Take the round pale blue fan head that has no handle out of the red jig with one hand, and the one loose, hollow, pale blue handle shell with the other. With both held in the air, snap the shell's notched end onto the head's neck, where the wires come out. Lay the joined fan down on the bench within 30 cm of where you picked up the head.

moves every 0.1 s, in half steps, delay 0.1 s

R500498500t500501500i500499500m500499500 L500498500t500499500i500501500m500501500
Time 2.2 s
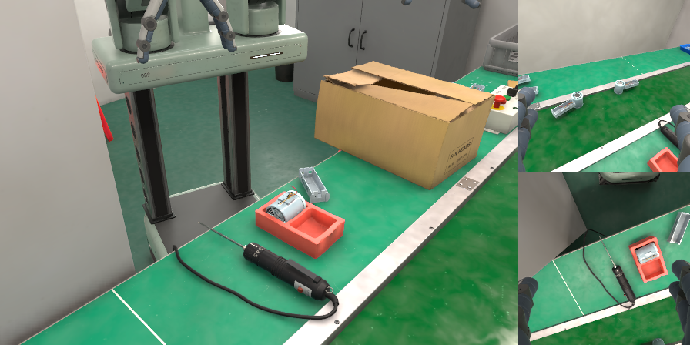C532 R469553429500600500590500545126t500425646i512574647m488574647e461502450 L582540459524537410404495472126t500575645i512426647m488426647e551526531

R497502499500496500500t500512500i500488500m500488500 L495504498504506495500t500488500i500512500m500512500
R493508499499492503500 L486512496510514485500i500512500m500512500
R487516501497486504500t500511499i500489499m500489499 L475526491519526473500t500489500i500511500m500511500
R482522501497480506500t500507499i500490499m500490499 L464536488529536461500t500493499i500511499m500511499
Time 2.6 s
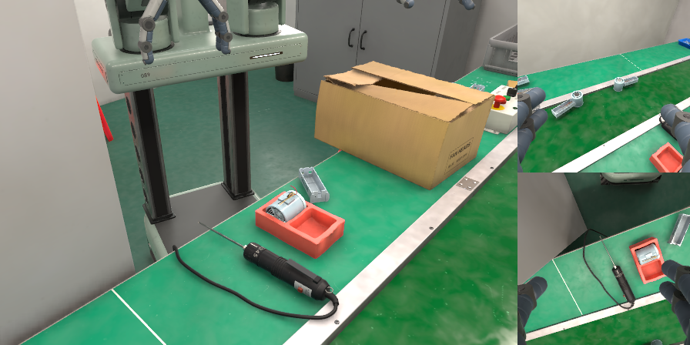C532 R469554428499600499588501547110t500436646i512563647m488563647e461503450 L580542459522539411403501476111t500564646i512437647m488437647e551526530

R478528501497476506500t500506500i500489500m500489500 L455544486536546455500t500494500i500511500m500511500
R475534500495470507500t500506500i500488500m500488500 L452548483539550451500t500494500i500510500m500510500
R471538502495466507500t500506500i500488500m500488500 L446552482540552448500t500494500i500505500m500505500
R469540501494464510500t500507500i500488500m500488500 L444554481539552446500t500495500i500501500m500501500
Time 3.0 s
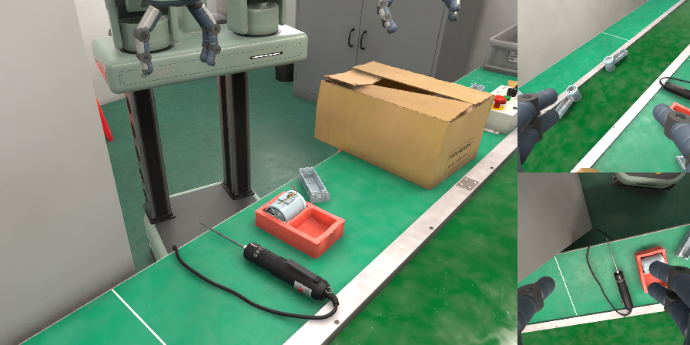C532 R465559429496600496579506561087t500444646i512548647m488548647e459508452 L572551456510554417406532509090t500556646i512449647m488449647e550525525

R467544502495462512500t500508500i500488500m500488500 L442556482539552446500t500494501i500508500m500508500
R466544501495462512500t500509500i500488500m500488500 L439558481539552446500t500498500i500501500m500501500
R466544501494460510500t500509500i500495500m500495500 L435560479541552445500t500498500i500503500m500503500
R466544501494460510500t500509500i500495500m500495500 L433562478541552445500t500499499i500497500m500497500
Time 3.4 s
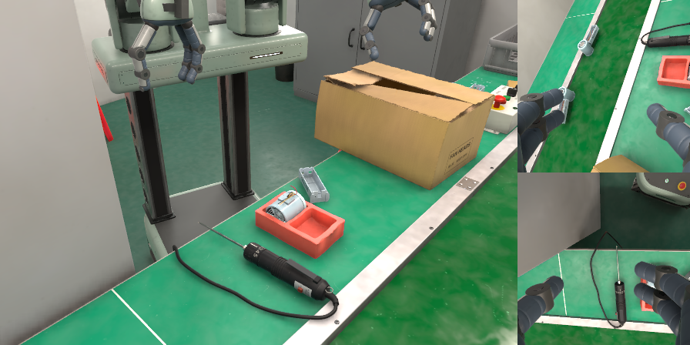C532 R459567429490599492563512577065t500454646i512536647m488536647e456515456 L561561453507569428428553545083t500552646i512452647m488452647e544526516

R466544501494460510500t500509500 L428564478539552446500
R465546503494460510500t500500499i500499500m500499500 L424566478539552446500
R465546503494460510500t500509499i500491499m500491499 L419570479538552445500
R465544503494460510500t500505500i500499500m500499500 L414574477537552443500
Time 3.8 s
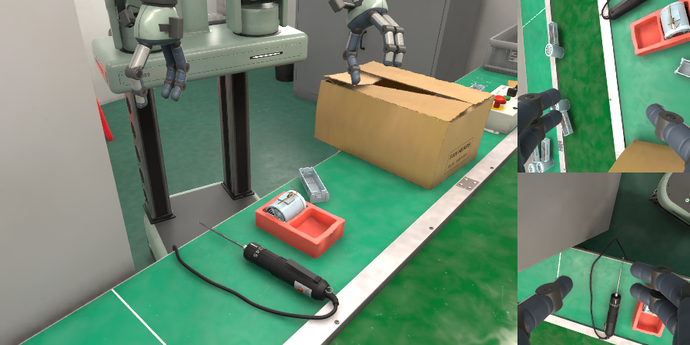C532 R453575429488598486542518589055t500460645i512533647m488533647e453523460 L549573449511581443465557574084t500551645i512450647m488450647e533530506

R466544501494460510500 L408578475535552444500
R466544501494462510500 L401584475535552444500
R466544501494462510500 L394588474533552445500
R465546503495462512500 L387594474532554443500
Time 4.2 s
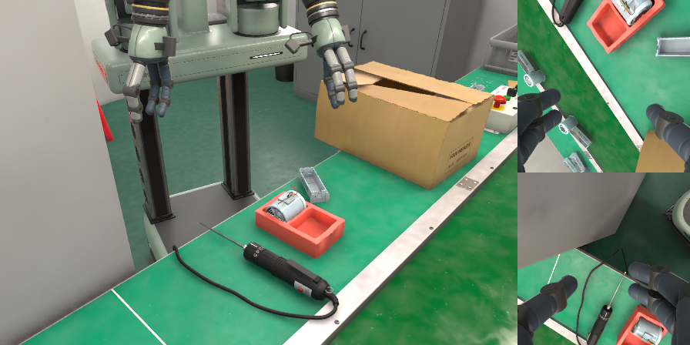C532 R447583429486597480519523595050t500465645i512532647m488532647e448530464 L533587446524586455507544589084t500551645i512450647m488450647e514539497

R467542502494462510500 L381596472531554444500
R470540503494464510500 L379600471531554444500
R473536501495468507500 L385602470531552444500
R476532502495472507500 L394604470528548448500
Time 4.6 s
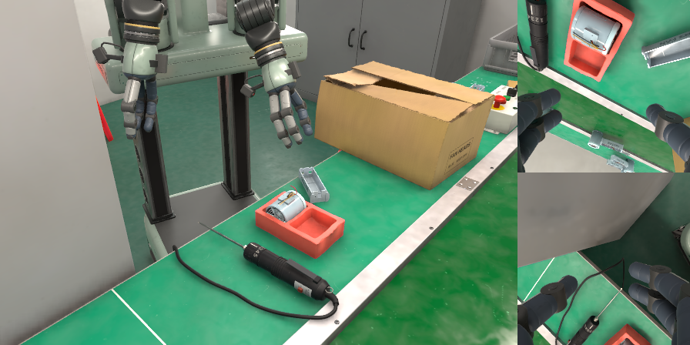C532 R442589429485595474500526597050t500465645i512532647m488532647e445535468 L516602441537584460542523588084t500551645i512450647m488450647e497549492

R482524501497478506500 L422596470522540458500
R489516501498486505500 L457584471516528471500
R494508501499492503500 L486558478
R498504501 L499532487503506494500
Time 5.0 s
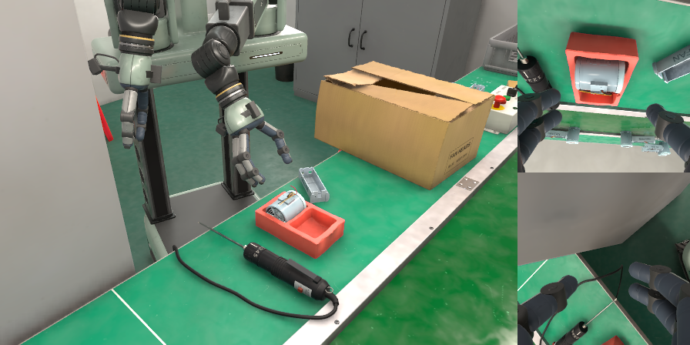C532 R439593429485595471487527595050t500465645i512532647m488532647e442540471 L504618436549578461563499577084t500551645i512450647m488450647e479565485

L503512496502502499500
hold
hold
hold
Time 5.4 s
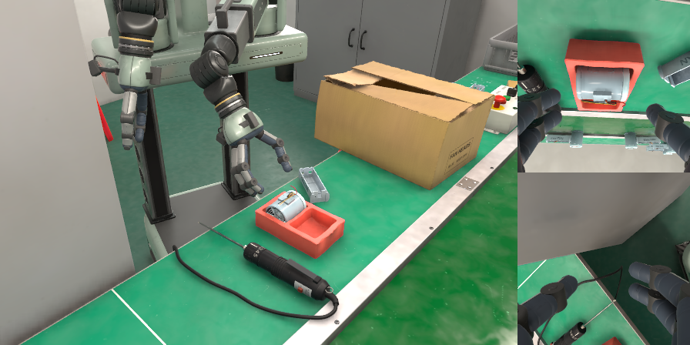C532 R439594429485594471486527595050t500465645i512532647m488532647e442540471 L504621435549578461565497576084t500551645i512450647m488450647e478569483

hold
hold
R503496501 L502496499
hold
L502496499
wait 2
L508512493
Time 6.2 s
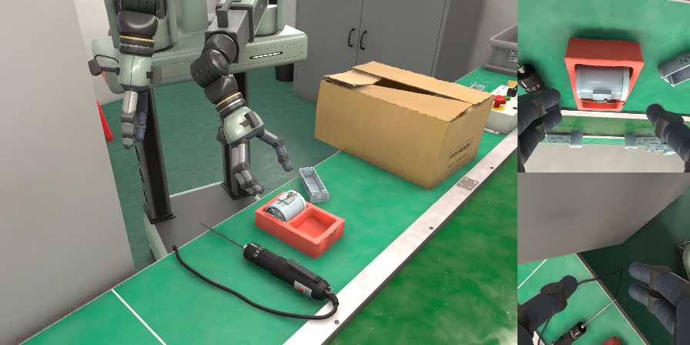C532 R439594429485594471486527595050t500465645i512532647m488532647e442540471 L504620435549578461564497576084t500551645i512450647m488450647e479569483

L516526487497500499500
L523540480
L525542479497498499500
L523538480
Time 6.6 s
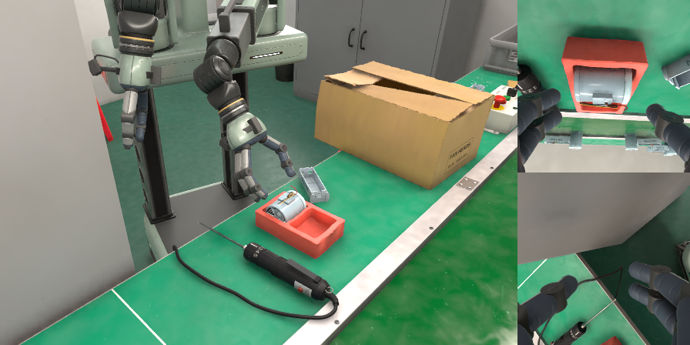C532 R439594429485594471486527595050t500465645i512532647m488532647e442540471 L506624433549578461564498577084t500551645i512450647m488450647e480572482

L519532485
L513520490
hold
hold
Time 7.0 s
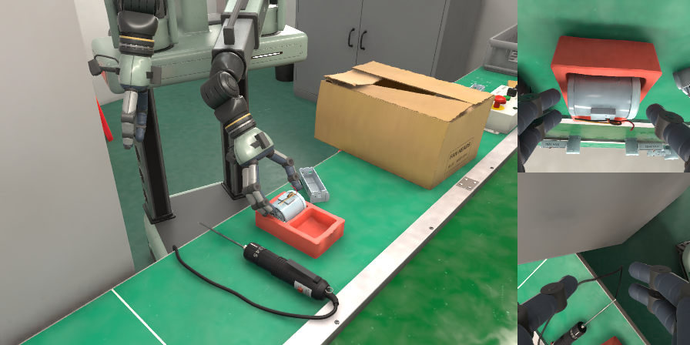C532 R439594429485594471486527595050t500465645i512532647m488532647e442540471 L510630431550577461564498577084t500551645i512450647m488450647e482577479

hold
R503498498498512497500 L501500502t500494500i500505500m500505500
R509500495499526489500 L501502502
R513500490496546481500
